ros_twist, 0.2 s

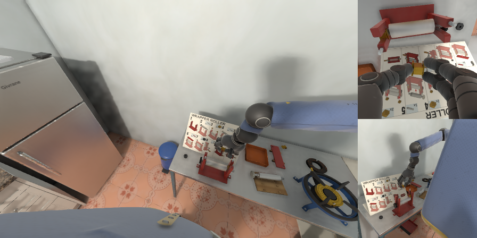R 592 -72 247, 29 14 -95, 11 98 18, 18, tips 0 -19 175, 15 21 178, -15 20 178. Camera 133 25 876, 66 28 -70, 38 -92 -1

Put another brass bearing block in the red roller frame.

twist: {linear: {x: -0.084, y: 0.196, z: 0.034}, angular: {x: -0.18, y: 0.56, z: 0.39}}
gripper: {position: 0.003}
thumb: {thumb_x: 0.000, thumb_y: 0.000, thumb_z: 0.000}
index: {index_x: 0.000, index_y: 0.000, index_z: 0.000}
middle: {middle_x: 0.000, middle_y: 0.000, middle_z: 0.000}
